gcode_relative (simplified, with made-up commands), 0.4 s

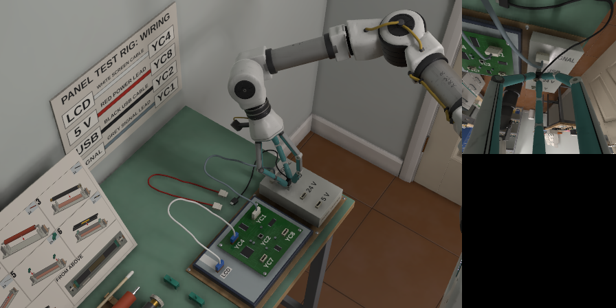R 481 -242 87, -46 6 -88, -42 -89 16, 13, tips 0 -15 200, 10 7 200, -9 6 200. Base. Camera 142 731 1437, 29 -56 -78, -89 -46 0

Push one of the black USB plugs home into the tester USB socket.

G91 G1 X0.0 Y0.0 Z0.0 A0.0 B0.0 C0.0 S0.0
M100 (thumb) 0.0 6.2 -1.7
M100 (index) -8.6 -7.6 -2.3
